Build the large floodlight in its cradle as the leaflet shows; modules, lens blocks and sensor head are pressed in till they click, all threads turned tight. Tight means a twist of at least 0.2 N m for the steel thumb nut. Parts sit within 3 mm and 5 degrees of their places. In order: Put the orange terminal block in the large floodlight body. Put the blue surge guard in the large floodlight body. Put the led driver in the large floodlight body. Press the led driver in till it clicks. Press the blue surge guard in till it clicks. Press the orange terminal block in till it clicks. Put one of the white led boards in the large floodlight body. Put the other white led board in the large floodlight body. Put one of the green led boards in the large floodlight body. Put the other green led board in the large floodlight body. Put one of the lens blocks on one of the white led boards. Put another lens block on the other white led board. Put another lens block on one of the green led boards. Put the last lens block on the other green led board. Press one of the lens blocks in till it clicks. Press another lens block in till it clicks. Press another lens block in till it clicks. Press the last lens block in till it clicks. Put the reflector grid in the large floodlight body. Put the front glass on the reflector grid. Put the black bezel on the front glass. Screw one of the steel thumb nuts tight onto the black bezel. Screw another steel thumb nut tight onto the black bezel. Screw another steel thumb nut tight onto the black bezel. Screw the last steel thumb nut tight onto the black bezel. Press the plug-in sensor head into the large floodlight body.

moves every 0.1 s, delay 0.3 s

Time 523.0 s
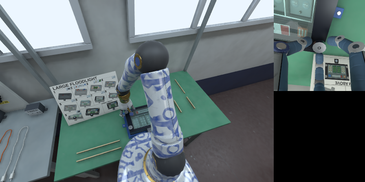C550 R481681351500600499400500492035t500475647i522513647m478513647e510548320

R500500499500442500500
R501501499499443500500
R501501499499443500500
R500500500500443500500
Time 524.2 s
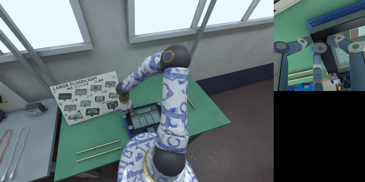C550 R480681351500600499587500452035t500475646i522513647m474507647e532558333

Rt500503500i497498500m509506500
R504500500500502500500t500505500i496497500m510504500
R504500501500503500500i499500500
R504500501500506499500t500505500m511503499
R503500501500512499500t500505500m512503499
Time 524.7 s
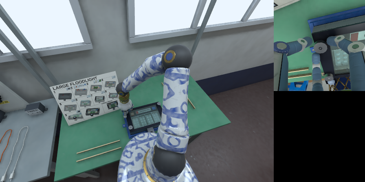C550 R480680351499600500590500456034t500476647i522513647m474506647e534558334

R503500501500528499500t500500499i501500500m513503499
R503500501500546499500t500499500m513502499
R502500501500554500500m512500498
R501500501500556500500t500505498i494497498m512498495
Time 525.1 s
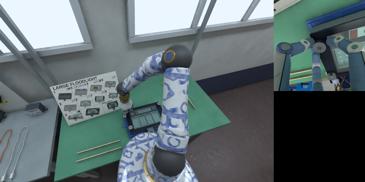C550 R481680351499600500582500443030t500481647i521512647m475506649e533558333

R501500500500555499500t500514494i483490492m520490488
R501500501500555499500t500522489i473485484m528483480
R501499501501556500500m527481480
R501499501501556500500t500521488i477488484m528478477
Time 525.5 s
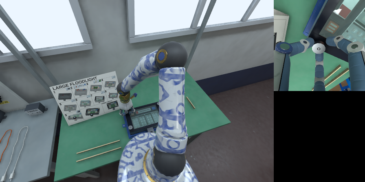C550 R481680351500600499519499402026t500481646i521510647m483511648e527554330

R501498501500555500500
R501498502500555500500
R500498502500554500500t500520489i476488484m527477478
R500498502500555500500m525475478
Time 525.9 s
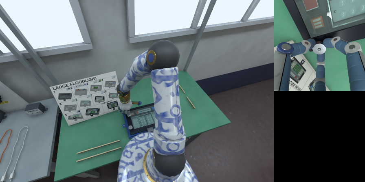C550 R481681351500600500440500420019t500483645i515508644m486512647e519551325

R501498502500555500500i475489484m522471478
R501498502501552500500i474490484m518469479
R501498502501540500500t500521488i474491484m515468481
R502498502500527500500
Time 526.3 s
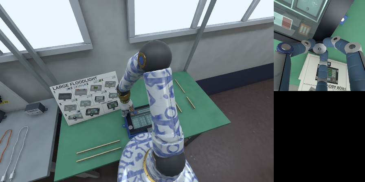C550 R481681351500600499401500488020t500483645i517507645m493518646e513549322

R502498502500520500500i474492484m516469481
R502498502500519500500
R502498501501519500500t501522488i474492485m515468481
R502498501501521500500
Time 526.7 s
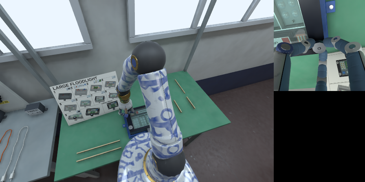C550 R481681351500600499408500540019t500482646i517507645m492514646e508548319

R501498501500533500500t501523487i478490486
R502498501500547501500
R502498501500554501500t501524487i481489487m518471480
R502498501500555500500
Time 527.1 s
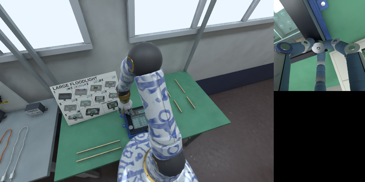C550 R481681351500600500426500567018t500481646i512510644m488511646e505548318

R501498501500555500500
R501498500501554500500i483489488
R501498500501554501500
R500498500501555501500t500525486i485488489m521475480
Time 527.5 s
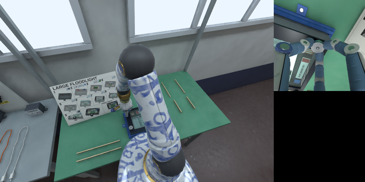C550 R481681351500600499495501600018t500480647i511509644m486508647e500548315

R500498500500554500500
R499498500500553500500i486487490
R499498500501553501500
R499498500501554501500i487487490m523476481e482504488
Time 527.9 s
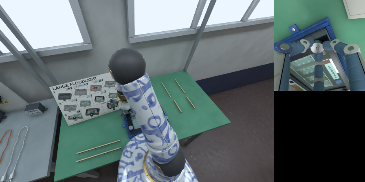C550 R482681351500600499570500571019t500480647i510509643m484507647e493548311

R498498501500554501500
R498498501500553500500i487486490
R498498501501554500500t500526485i488486489m522475481
R498498501501552500500
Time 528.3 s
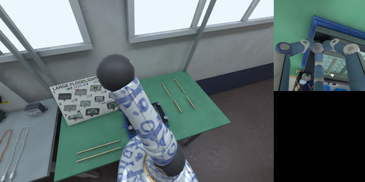C550 R482681351500600499600500497019t500480647i511509644m484508647e486550307

R498498502501539501500
R498498503501525501500
R499498504501519500500i483488489m518472482
R500500500500493500500
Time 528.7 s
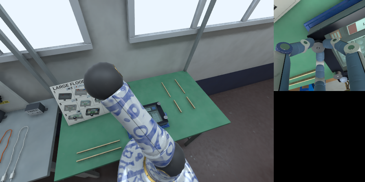C550 R482681351500600499570499429019t500481646i514508644m487510647e479553303

hold
hold
hold
hold
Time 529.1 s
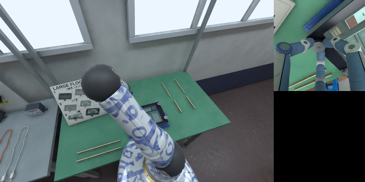C550 R482681350500600499564499423019t500481646i515507644m488510646e477554302

R500500501500506500500
R500500501500512500500
R500499501500514500500
R500499501500514500500t500525486m516472483
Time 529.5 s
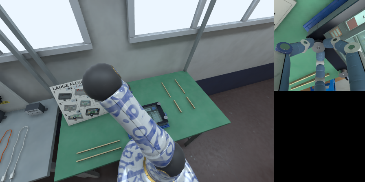C550 R482681350500600499564499423019t500481646i515508644m488510646e478553302

R500500502500511500500
R500499501501507500500
R500499501501505500500
R500500500500499500500
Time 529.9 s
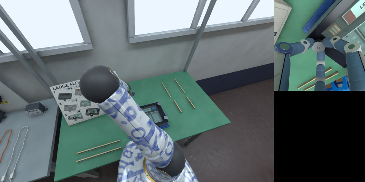C550 R482681350500600498547499412019t500481646i516506644m489510646e476554301

hold
hold
hold
R500500501
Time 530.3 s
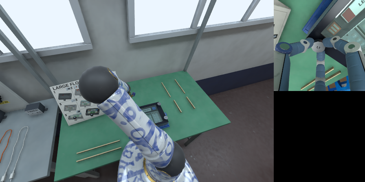C550 R482681350499600499545499411019t500480646i516506644m489510646e476555301

Rt500520490i486492492m514480488
R500500501500499500500t500507497i495497498m505493497
R500500501500497500500t500499500i501500500m499500500
R500499501500496500500t500499500i501500500
R500498500500494500500t500498500i501500500m498500500
R500494500500489500500t500498500i502500500m498500500
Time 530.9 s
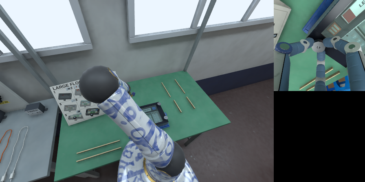C550 R482681350500600499546499411020t500480646i516507645m489511646e476554301

R500488500500483500500t500494500i505503500m493502500
R500484500500471500500i508506501m488504500
R500483500500463500500i506505501m490502500
R501489500500474500500i502503501m494501500
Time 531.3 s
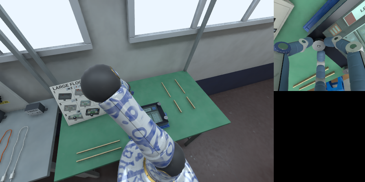C550 R482679350500600499558499418025t500477647i519508645m486512647e477553301

hold
Ri500501501
Ri500501500
R500498500500500500500
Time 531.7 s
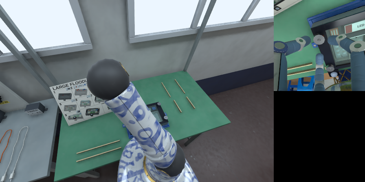C550 R482674350499600499585500448040t500472647i524513646m476515647e483548299

R500492500
R500487500
R500491499
R500497500
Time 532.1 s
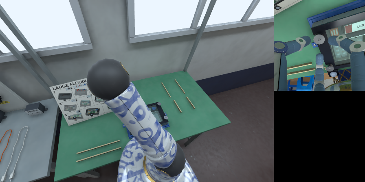C550 R482673350500600498585500448040t500472647i524514646m476515647e483548299

hold
hold
B499500500
B492500500
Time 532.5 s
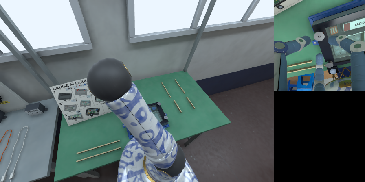C550 R482670350500600499585500448040t500472647i524514646m476515647e485546297

B479500500
B464500500
B453500499
B446500499
B442500499
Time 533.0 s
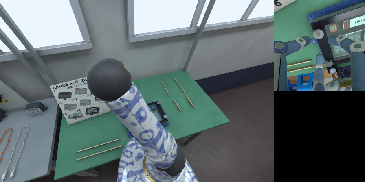C550 R482670350500600498585499448040t500472647i524514646m476515647e485547296

B443500500
B449500500
R500500501 B458500500
B471500499
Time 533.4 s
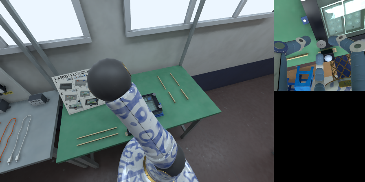C550 R482670350500600498585499448040t500472647i524514646m476515647e485547297

B486500499
hold
hold
hold
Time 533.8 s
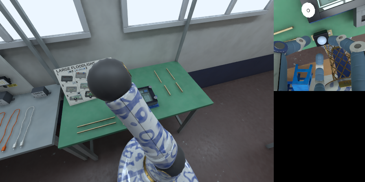C550 R482670351500600499585500448040t500472647i524514646m476515647e484546298

hold
hold
hold
R500504498500497500500t500496500i503502500m497501500
